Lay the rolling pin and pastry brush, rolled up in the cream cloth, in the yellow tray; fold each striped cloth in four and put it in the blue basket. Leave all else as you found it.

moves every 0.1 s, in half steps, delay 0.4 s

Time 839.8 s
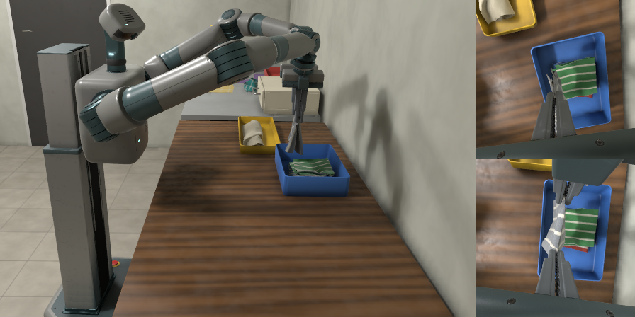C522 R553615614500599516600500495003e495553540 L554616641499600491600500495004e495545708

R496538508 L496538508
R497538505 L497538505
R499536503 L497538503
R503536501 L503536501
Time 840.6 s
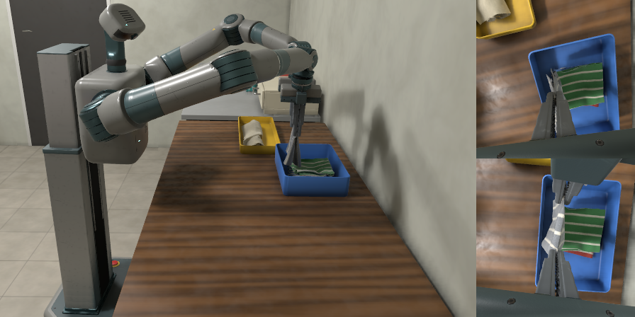C522 R553628616500599516600500495003e498559540 L554629643499600491600500495004e497550711

R532520500 L530518500
R534516499501500497500 L530516500
R534516499 L531514498501500497500
R529514499 L527512497
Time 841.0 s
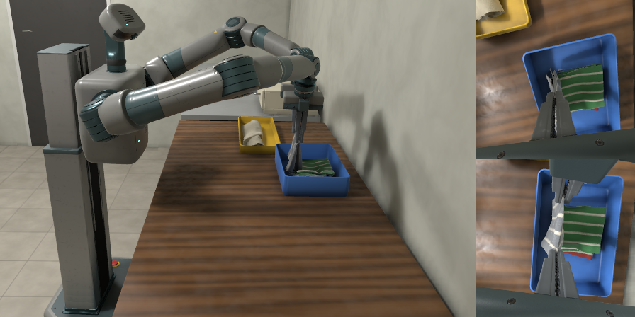C522 R557633616501599516600500495003e500562541 L557634643499600491600500495004e498552710

R521510499499500498500 L520510497
R512506498 L511506501
hold
L500498500
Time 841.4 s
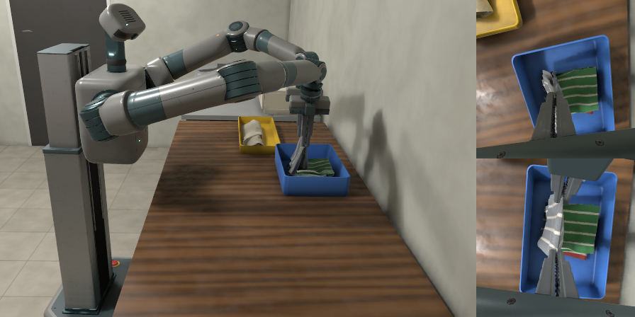C522 R562636616501599516600499496003e502565544 L563637643500600491600499495004e501556707

hold
hold
R504502499 L502502499
R509508501e505508515 L508506499
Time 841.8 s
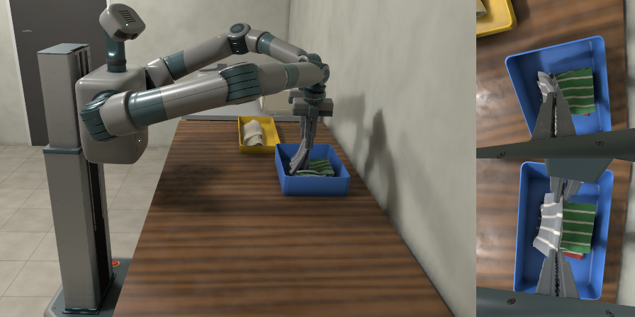C522 R564637615502599516600499495003e502566545 L564638643501600491600499495004e501557706

R517516501 L517514501
R523520501 L522518501
R527524499 L525522500
R527524499499500498500 L525522500499500498500
R527524499 L527522499e515526476
R527524499 L525524500
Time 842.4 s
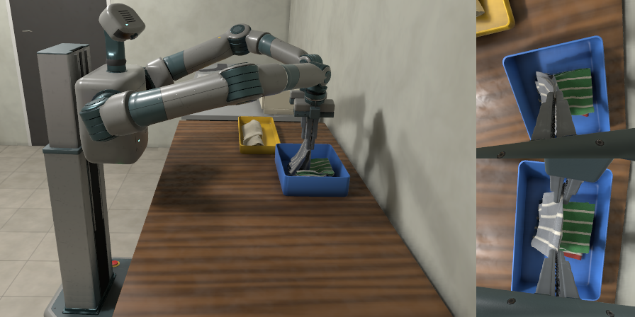C522 R566639615502599516600499495003e503568547 L566640643501600491600499495004e503559705

R525526500 L525524500
R527526499499500498500 L525524498
R525528498 L523526499501502497500
R525526498 L523526501
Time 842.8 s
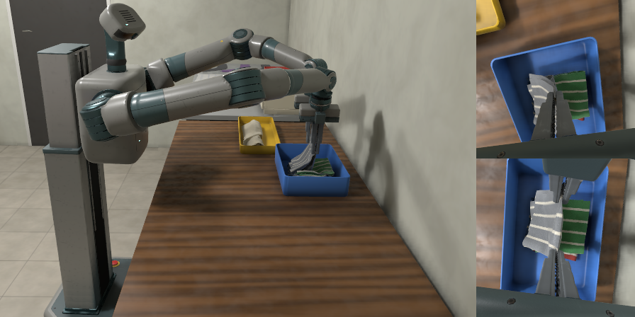C522 R571643615502599516600499495003e505572550 L571644643501600491600499495004e505563702

R523526499501500497500 L523526501
R525528500 L523526501499500498500
R525528498 L521526499
R523528499499500498500 L521524499
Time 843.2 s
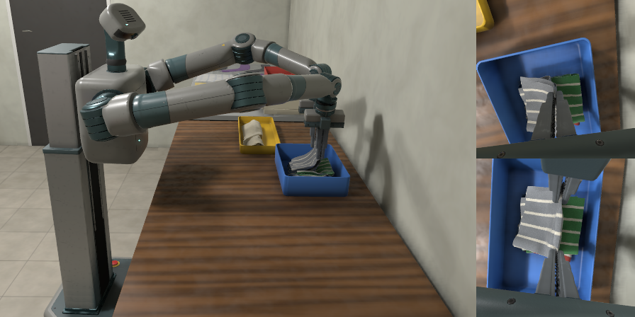C522 R576648615502599515600498495003e506576553 L575648642501600491600498495004e507567699

R518524498 L516522499499500498500
R515520499 L513518500
R508512499499500498500 L506510500
L502504499
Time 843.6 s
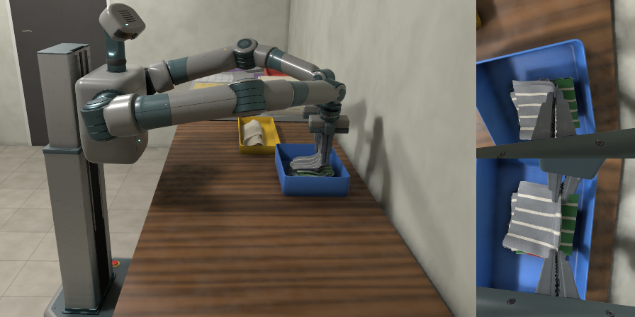C522 R580653615503599516600498495003e508580557 L580653642502600491600498495004e509572696

R499500498
hold
hold
hold
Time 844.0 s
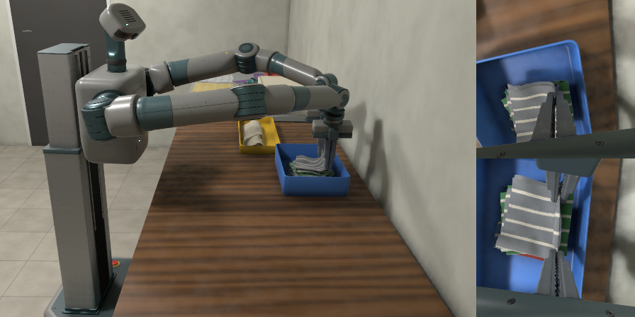C522 R583656615504599516600497496003e508583559 L582656642502600491600497495004e509575695

R497498499500500500515 L498498501500500500516
hold
hold
hold
hold
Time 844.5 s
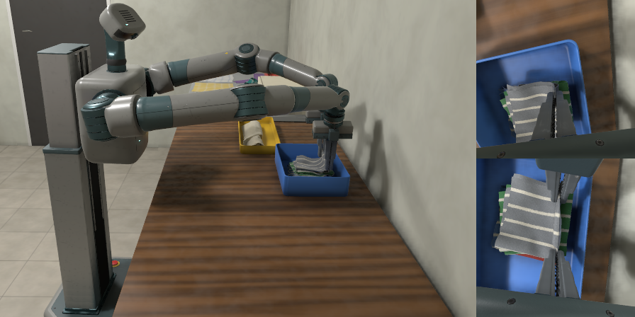C522 R583656615504599516600497496008e508583559 L582656642503600491600497495005e509575695

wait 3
R498492501 L500492500
R500488500 L504486499
R504480501 L510478499
R506478500 L515474499e504504467
R506474500 L519472500
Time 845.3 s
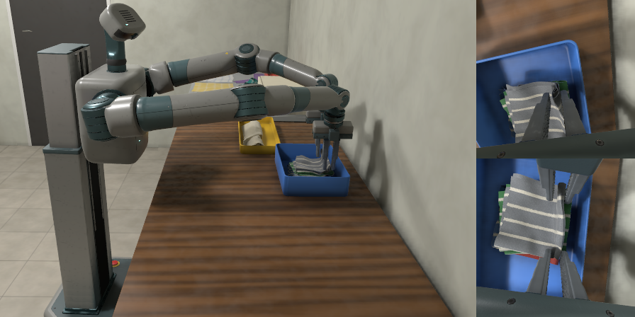C522 R583656615504599516600497496018e508583559 L582656642502600491600497495020e509575695

R508474499 L521472499
R506470498 L516470499
R502466499 L510470499
R497464499 L504466501
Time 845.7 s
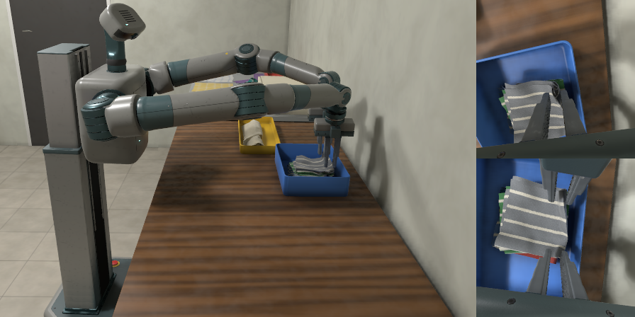C522 R585653615504599516600497496018e508582561 L585652642502600490600497495020e510574692

R494462500 L498464501
R487464498 L490466501
R482466498 L482468502
R478470497 L476470504
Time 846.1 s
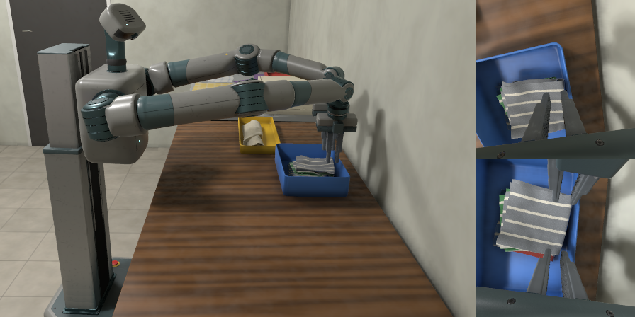C522 R586648615504599516600497496018e508580563 L588648642502600490600497495020e510574688

R475472496 L474470505
R475472496 L472472505
R473472496 L472474505
R473472496 L472472503e490476514
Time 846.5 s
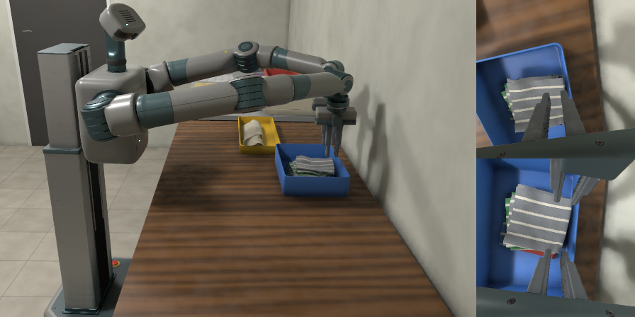C522 R584643615504599516600497496018e507577561 L586643642503600491600497495020e509571690

R473472496 L472474503
R472474497 L470474504
R470478498 L470476504
R470478498 L470478504
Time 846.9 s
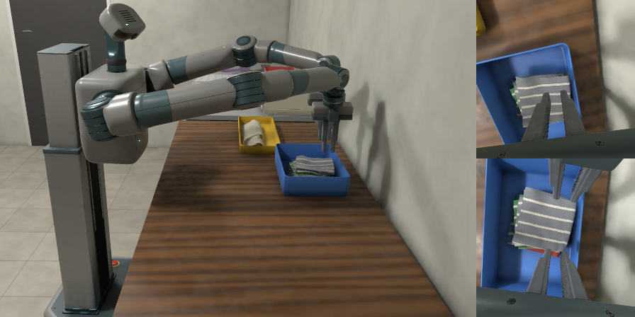C522 R580639614504599516600497496018e506573556 L582638643503600491600497495020e507566694

R470478498e490480482 L467480503
R468478498 L466480501
R467480496 L465480503
R468478498 L467480503
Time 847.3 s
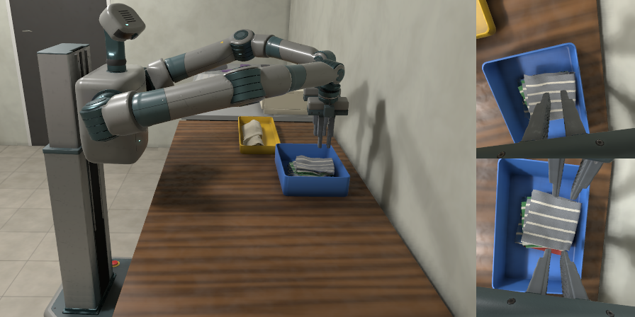C522 R576635614504599516600496496018e504569552 L577635644503600491600497495020e505561698

R468480498 L467482503
R472482499 L471484501
R478486497 L477486501e493486504
R485490499 L484490501e496490499
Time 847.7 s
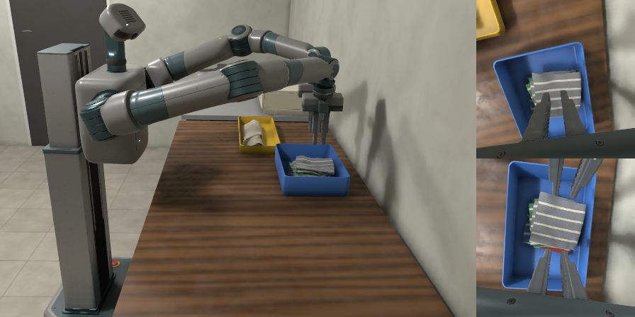C522 R571632614504599516600497495018e502565548 L572632644503600491600497495020e502558703

Le500498494
hold
hold
hold
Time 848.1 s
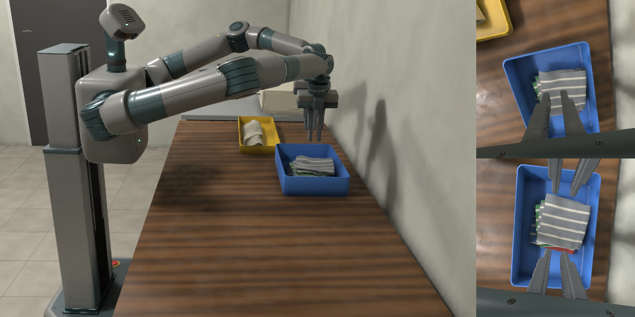C522 R567630614504599516600497496018e501563546 L569630645503600490600497495020e501554705

hold
hold
R480490492500500500540 L480488505502500499540
R462480481500500500540 L464478512502500499540
R438464466500500500540 L438464523499500498540
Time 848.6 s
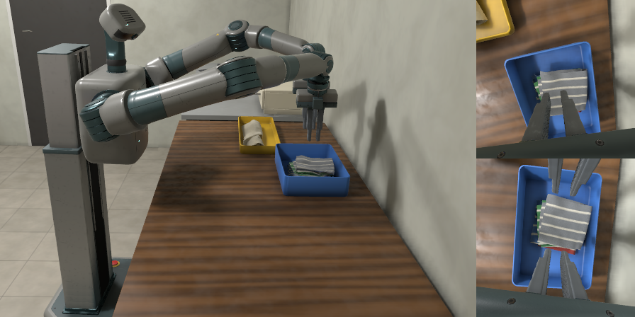C522 R567629614504599516600497496018e501563546 L568630645502600491600497495020e500554705

R419452456500500500532 L421454529500500500540
R407450449500500500500 L408450535500500500540e453456567
R404452446 L407452538500500500540e450456564
R402460442 L405458538500500500530e446458565
R404464440 L406464540e446468565
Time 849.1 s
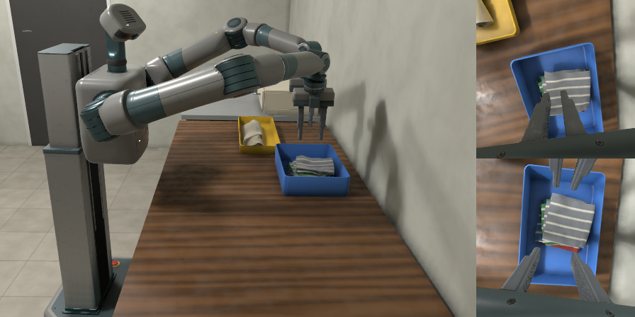C522 R561626610504599516600497495078e497558537 L562626647503600491600496495021e496549712

R403470438e445474417 L404470541e448474564
R402474434e443478418 L405474543e448480564
R402478434e441484419 L403476544e447482562
R401478432e439492419 L403478544e445486561
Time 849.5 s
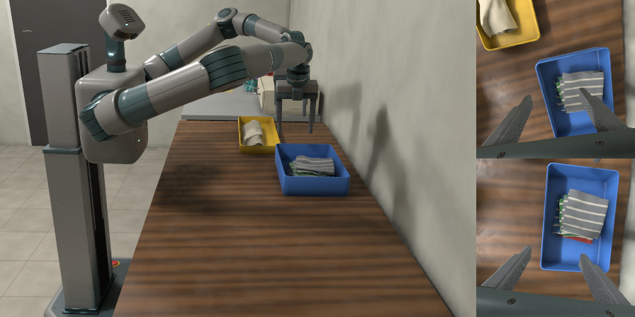C522 R546619602505599516600496495090e488552522 L548619653504599491600496495090e486541724

R402478434e438496422 L402478542e444488559
R404478435e437498426 L406480540e445492557
R416482444e443500437 L417480536e451494548
R432486455 L434484529e462498536
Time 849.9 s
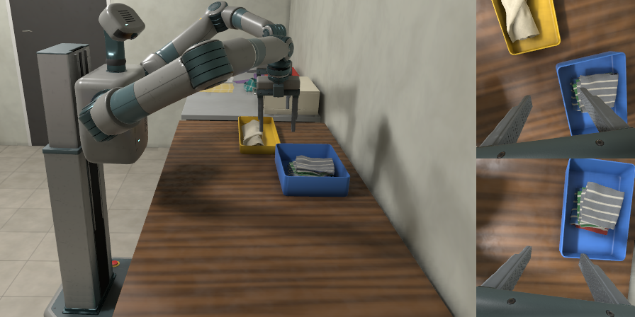C522 R530615592505599516600496495090e478548508 L532615660504599491600495495090e476538735

R457492472 L458490519e477500520
R478496486
hold
L498500501501500502500
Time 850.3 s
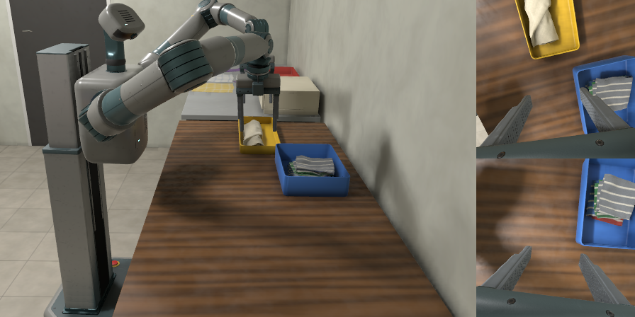C522 R515611582505599516600496495090e467548497 L518611667504599491600495495090e467536745

hold
hold
hold
L498498501 E501500
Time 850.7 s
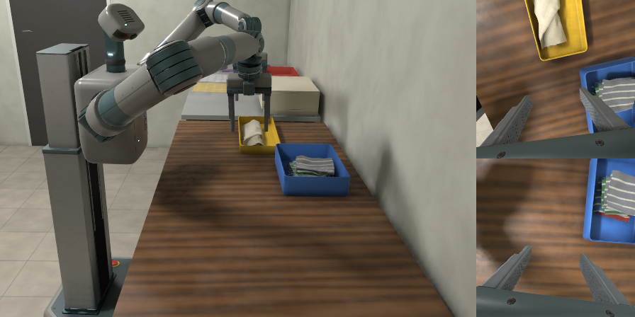C522 R511611579504599516600497495090e465548495 L514611669503600491600496495090e465536746

E517499
E546497
E581495
E611493
E628492
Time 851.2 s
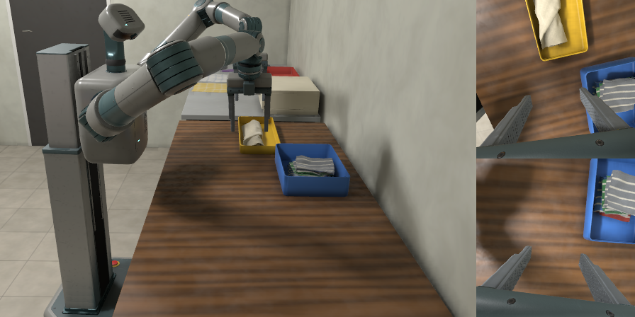C522 R511611579504599516600497496090e465548495 L514611669503600491600497495090e466536746

E627491
E609493
E576495
hold
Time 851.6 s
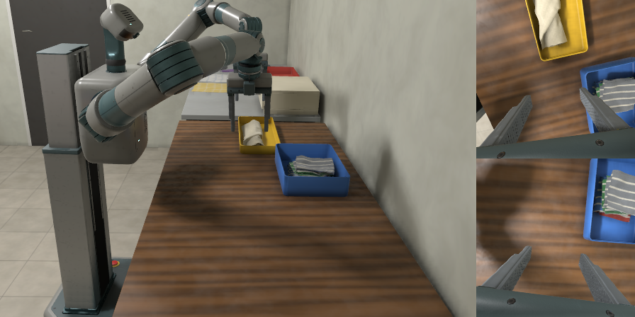C522 R511611579504599516600497496090e465548495 L514611669503600491600497495090e466536746

hold
hold
hold
hold
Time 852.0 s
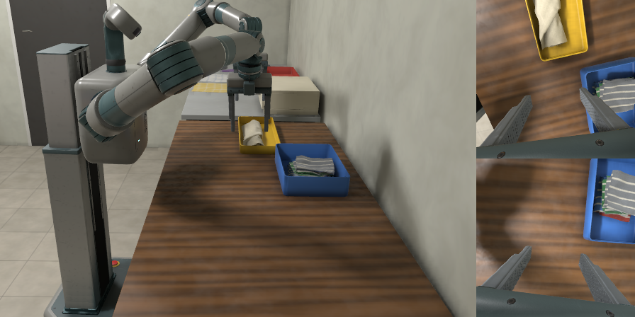C522 R511611579504599516600497496090e465548495 L514611669503600491600497495090e466536746

hold
hold
hold
hold
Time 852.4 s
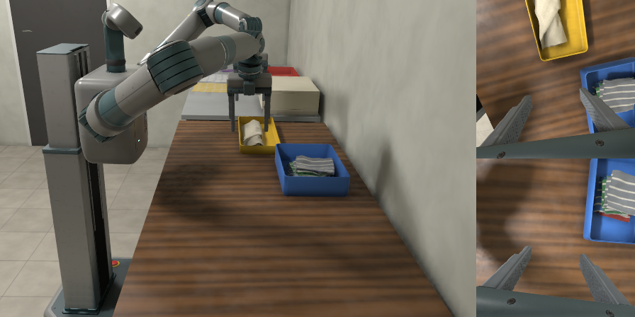C522 R511611579504599516600497496090e465548495 L514611669503600491600497495090e466536746

hold
hold
hold
hold
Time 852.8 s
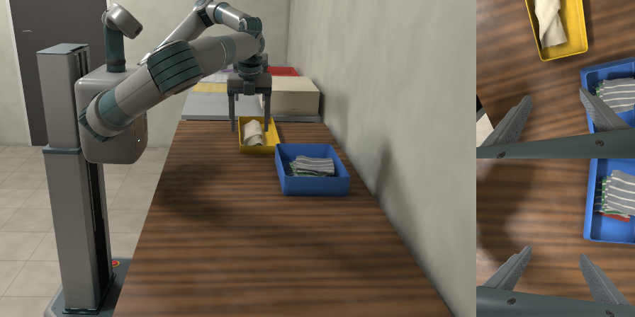C522 R511611579504599516600497496090e465548495 L514611669503600491600497495090e466536746

hold
hold
hold
hold
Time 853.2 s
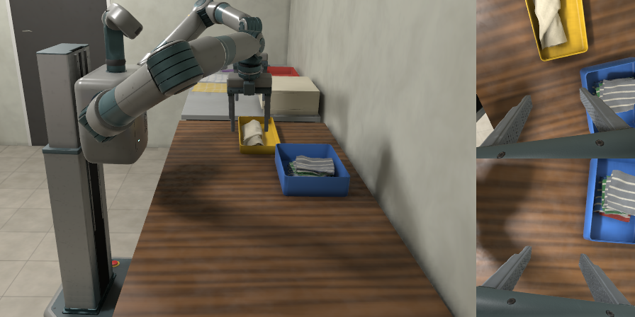C522 R511611579504599516600497496090e465548495 L514611669503600491600497495090e466536746

done
